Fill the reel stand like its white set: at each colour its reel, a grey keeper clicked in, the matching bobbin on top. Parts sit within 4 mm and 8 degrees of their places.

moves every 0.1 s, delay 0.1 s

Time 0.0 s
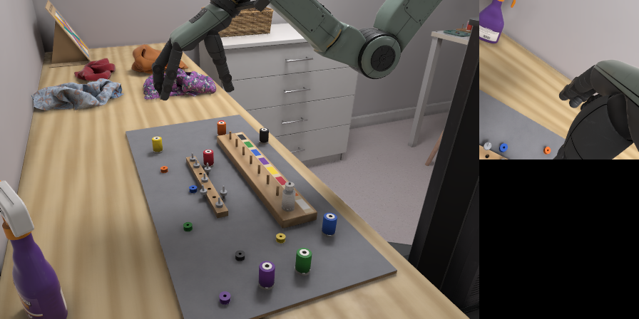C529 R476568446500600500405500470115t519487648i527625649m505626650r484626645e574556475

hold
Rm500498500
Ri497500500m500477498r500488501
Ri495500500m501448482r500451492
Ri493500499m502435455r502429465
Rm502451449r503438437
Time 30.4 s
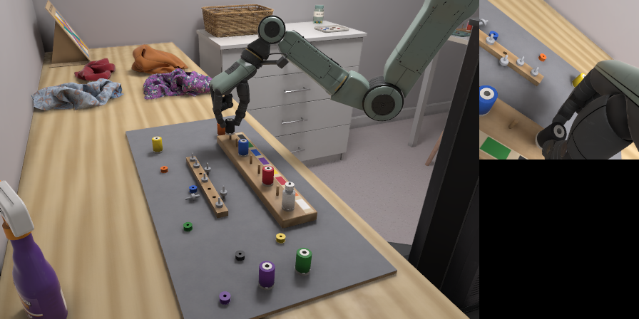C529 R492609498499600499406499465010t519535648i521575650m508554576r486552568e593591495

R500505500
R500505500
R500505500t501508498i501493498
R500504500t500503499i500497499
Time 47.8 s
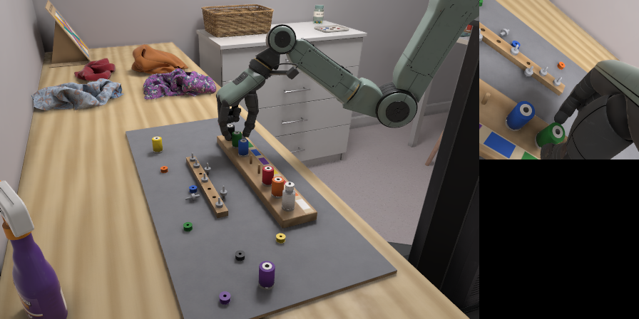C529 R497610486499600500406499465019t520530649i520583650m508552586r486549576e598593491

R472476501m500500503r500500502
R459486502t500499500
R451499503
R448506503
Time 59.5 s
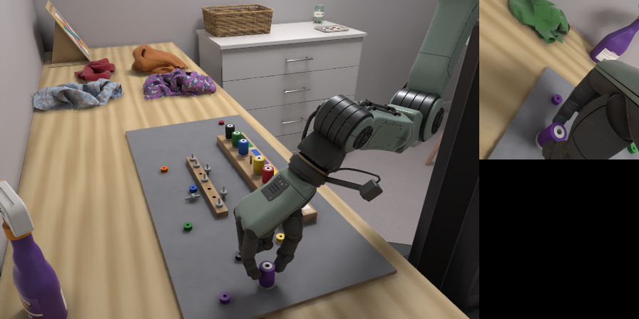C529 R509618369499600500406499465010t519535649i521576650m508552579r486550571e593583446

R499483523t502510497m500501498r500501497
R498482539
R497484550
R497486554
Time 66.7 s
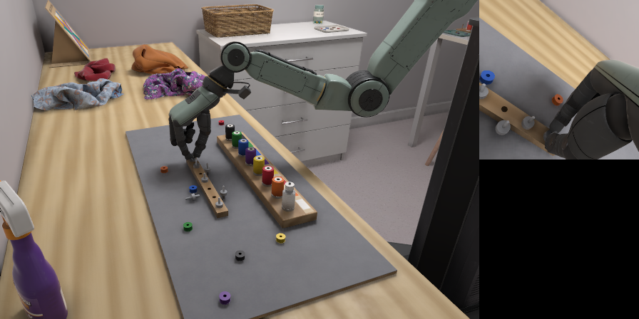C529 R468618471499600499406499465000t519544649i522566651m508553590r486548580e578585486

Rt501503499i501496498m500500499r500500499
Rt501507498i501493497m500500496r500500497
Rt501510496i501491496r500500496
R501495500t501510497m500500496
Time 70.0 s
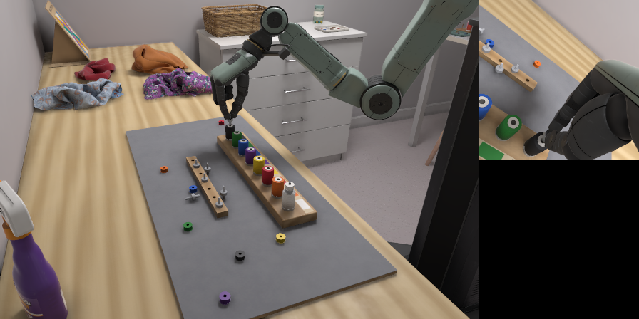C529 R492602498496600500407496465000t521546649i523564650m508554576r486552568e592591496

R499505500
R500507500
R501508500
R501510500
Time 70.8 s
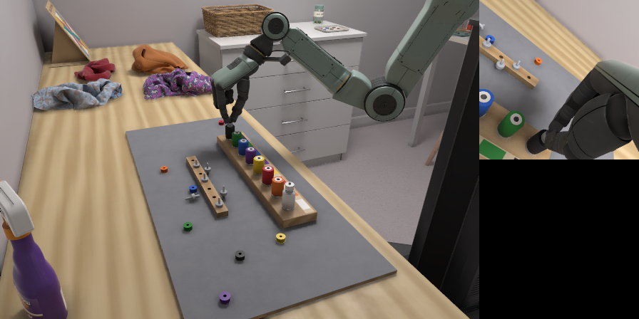C529 R492605498495600500407495465000t521546648i523564650m508554576r486552568e594591495

R501513500
R502518500
R502519500t500508497i501490496
Rt500506498i501492497
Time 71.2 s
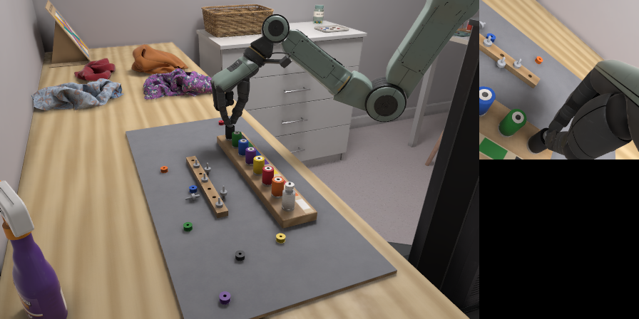C529 R492606498494600500407495465000t520546648i523564650m508554576r486552568e594592495

R500508500t500502499i500497499
R499500500t501500500i501500500
R499499500t501499500i501500500
Ri500501500
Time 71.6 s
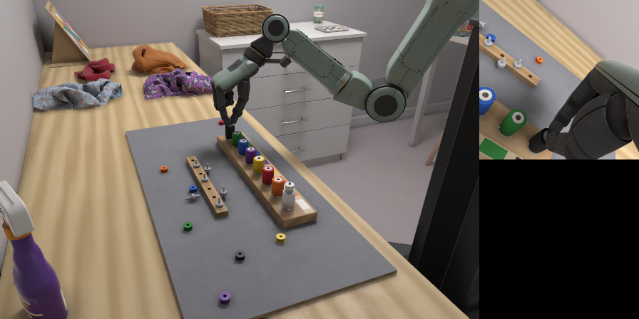C529 R492606498495600500407496465000t520545648i522565650m508554576r486552568e594592495

Rt500499500
Rt500497500i499503500
Ri500503500
R500500500i500503500
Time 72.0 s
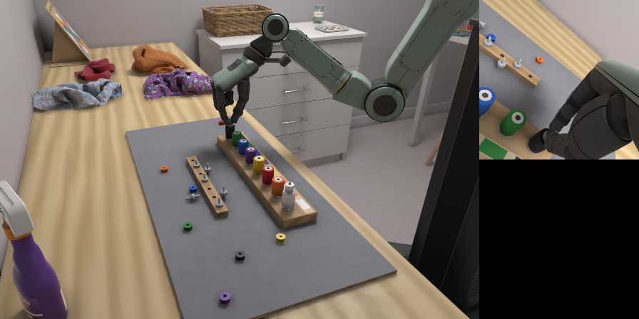C529 R492606498495600500407496465000t520544648i522566650m508554576r486552568e594592495

Rt501500500i500503500
hold
R500494500t500497500i499505500m500501504r500498505
R499486499m500500506r500499506
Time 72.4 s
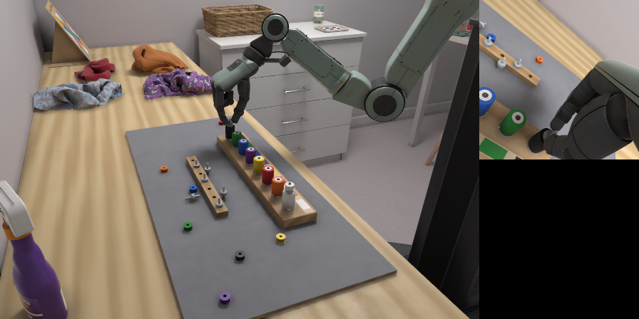C529 R492606498496600500407496465001t521542648i522570650m508554576r486552568e594591495

R494479490i499504500m500499505r500499506
R488477479t499498500m500498508r500499506
R482489468500500499500m500500505r500498505
R478507460499500498500m500501504r500498505
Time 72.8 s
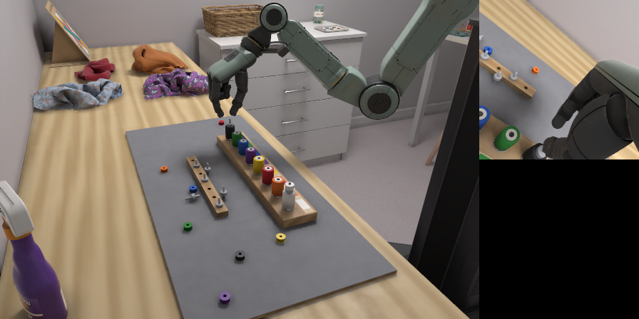C529 R489598494495600500407496465006t520539648i521574650m508553583r486550575e588589495

R476518457m500500503
R475521458m500500502
R477522459500500500500m500500502
R479522461m500500502
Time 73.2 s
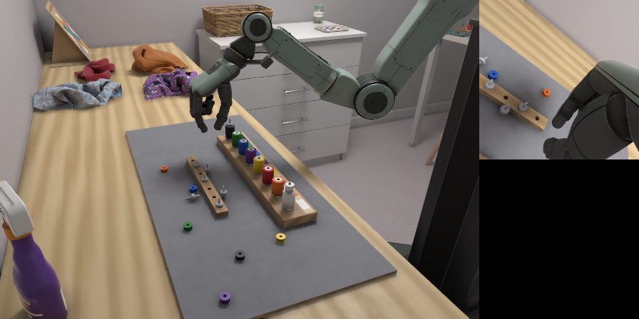C529 R479604476498600500406498465006t519538648i521574650m508553588r487548579e583587488

R483518471499500500500
R490514482
R495507492
R499502498500500501500
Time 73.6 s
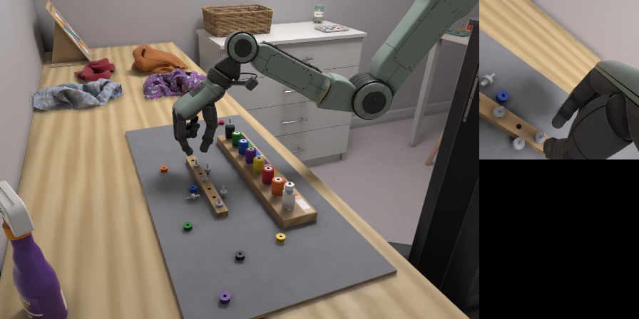C529 R471612462499600499407499464006t519538648i521574650m508553590r487548580e579585483

hold
hold
R500506501
R500511501i500499500
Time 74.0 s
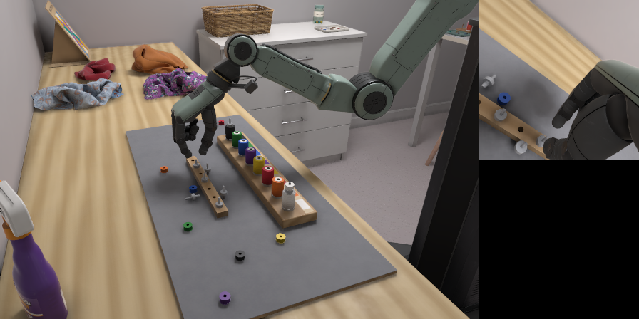C529 R471612462499600500407499465006t519538648i521574650m508553590r487548580e579585483

R500512501t500503500i500496500
R500511500
R500508500t500503500i500495500
R500504500t500503500i501495500
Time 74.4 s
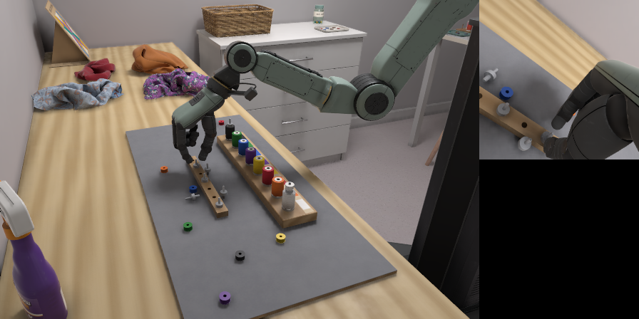C529 R471617462499600499407499465003t520540648i521572650m508553590r487548580e580586483

R500502500t500503500i501495500
Rt500503500i501495500
Rt500503500i501495500
Rt500503500i500496500
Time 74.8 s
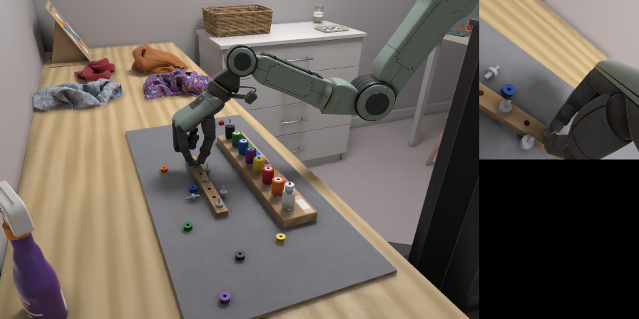C529 R471618462499600499407499465000t520543648i522566651m508553590r487548580e581586483

Rt500501500i500498499
Rt500504499i500495498m500500498r500500499
R500499500t501508497i502491496m500499496r500500496
R501492500t501511496i501492496
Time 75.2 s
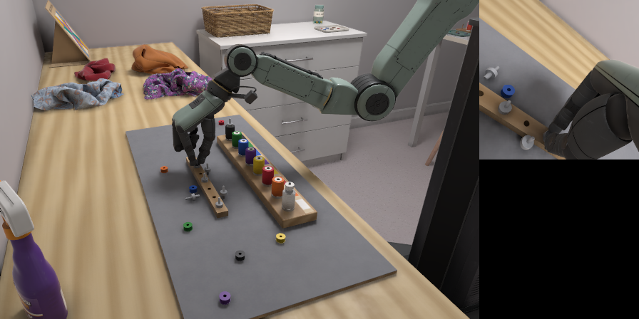C529 R471618462498600499407498465000t519543649i522562650m508553589r487549579e581586483

R502483502i501494497m500500496r500500496
R510472510i501496498m500500496r500500497
R519465519t502510497i501496498m500500496r500500497
R529471528i501496498m500500496r500501497
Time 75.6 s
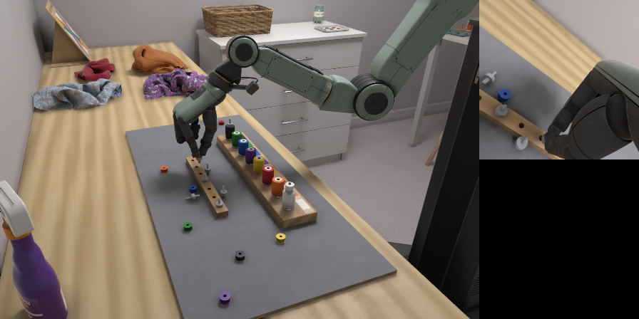C529 R473611464498600500406498465000t519543648i523560650m508552584r487549575e580586484

R536483535i501496498m500500496r500501497
R539491537
R537495536t502511497i500496498m500500496r500501497
R528499527
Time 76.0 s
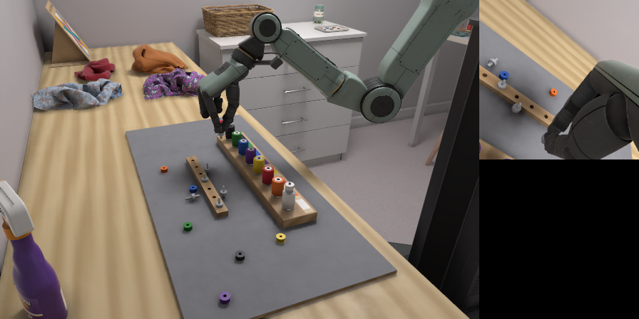C529 R490602480498600499406497465000t519542648i523560650m508552579r487550571e592591490

R517501517
R508502508m500502499r500501498
Rt502509497i500498498m500502499
Rt502506498i500501499m500501500r500501499
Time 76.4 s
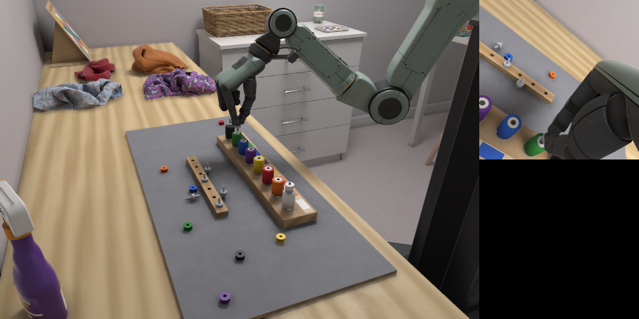C529 R496602486498600499407498465000t519542649i523560650m508553576r486551569e595592491

Rt502506499i500502500m500500502r500500502
Ri500502500m500499503r500499503
Ri500501500m500499503r500499503
Rm500499502
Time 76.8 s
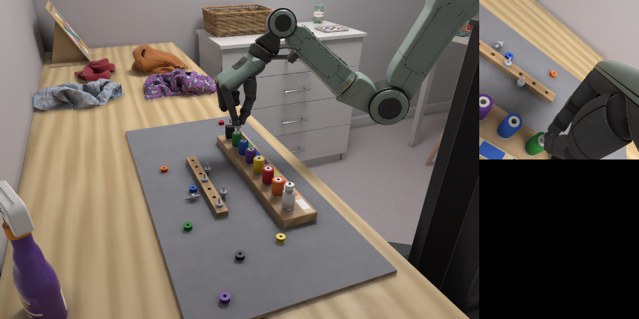C529 R496602486499600499407499465000t520542649i523561650m508553578r486551570e595592491

hold
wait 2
R498500501
R497501501
R497502500
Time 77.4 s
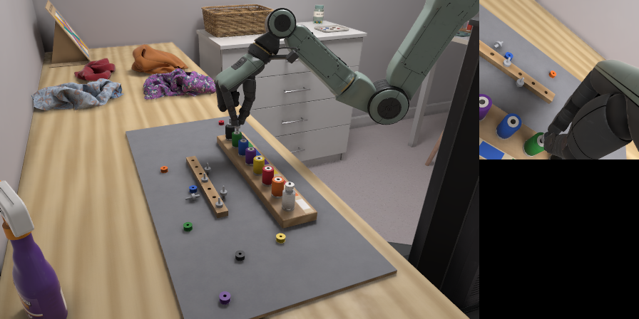C529 R496602486499600499407499465000t520542649i523561650m508553580r486550571e594592492

R499503500
R500504500
R501506500
R501509500
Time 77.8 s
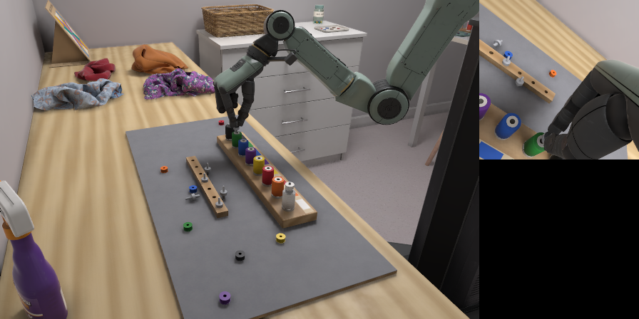C529 R495603486498600499407498465000t520542649i523561650m508553580r486550571e595592491

R501512500t501508497i500500499m500500501r500500501
R500512500i500500499m500501500r500500499
R500512500t500508498i501496498m500501498
Rt500509498i501495498m500501497r500501497
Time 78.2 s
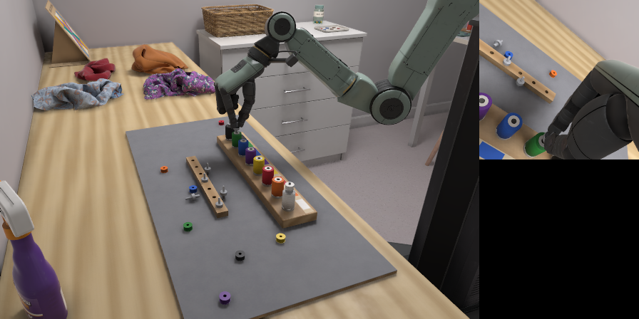C529 R495604486498600499407497465000t520542648i523561650m508553580r486550571e595592491

Ri501495497m500500497
Rt501511497i501495497m500500498
R500510501i501495497
R500502501i501495497r500500499
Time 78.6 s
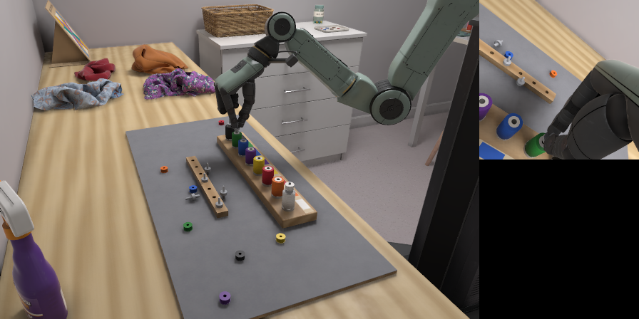C529 R495604486498600499407498465000t520541649i523559649m508554576r486551568e595592491

R500495501
R500494501
Rt501510497i500497498
Rt501507498i500500499
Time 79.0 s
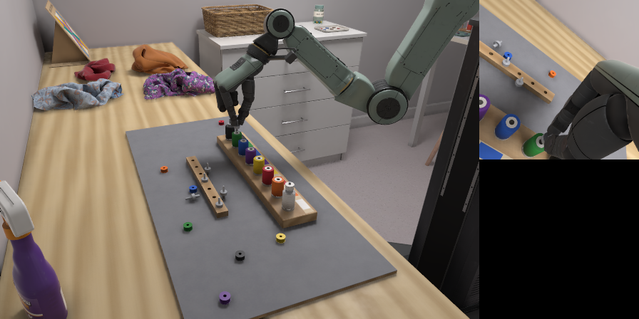C529 R496602486499600499406499465000t519541649i523559649m508554576r486551567e594592492

Rt501506499i500501500m500500502r500500502
R499500500m500500503r500499503
Rm500499503r500499503
Rm500499502r500499502
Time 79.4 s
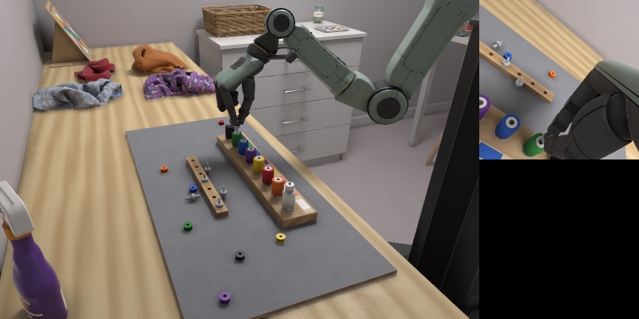C529 R495602486499600499406499465000t519541649i523560650m508554578r486551570e594592492

hold
hold
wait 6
R499501499500500499500
R499501499500500497500
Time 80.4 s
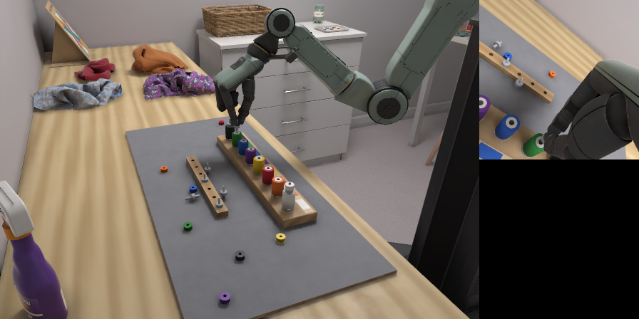C529 R495602486499600499407499465000t519541649i523560650m508553580r487550571e594592492

R499501499
R500503500
R501505500
R501506500
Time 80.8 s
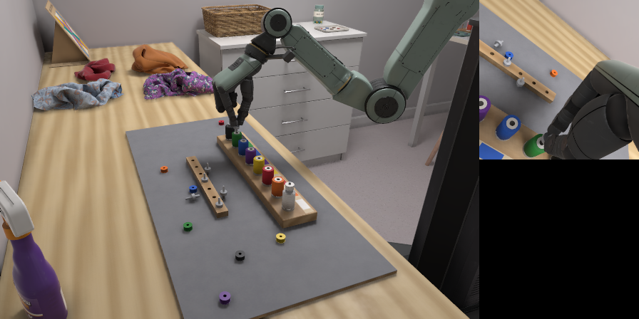C529 R495603486501600499407501465000t519541649i523560650m508553580r487550571e593592492

R500508500
R500511500
Rt502507498i500500499
Rt503508498i500499499
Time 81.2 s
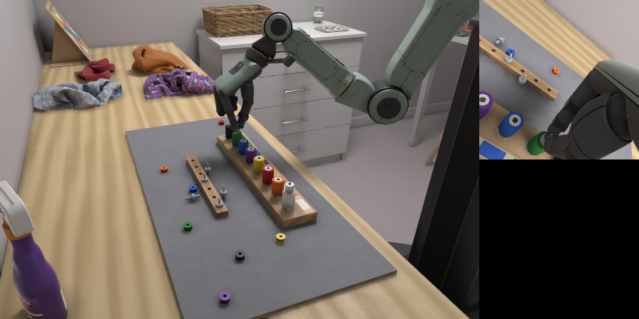C529 R495605486501600499407501465000t519541649i523560650m508553580r487550571e594592491

R500506500t502509497i500498498m500501498r500501499
Rt502510497i500497498r500501498
Rt503511497i501496498m500501497r500501497
R500506500t503512497i501496498
R500511500i501496498
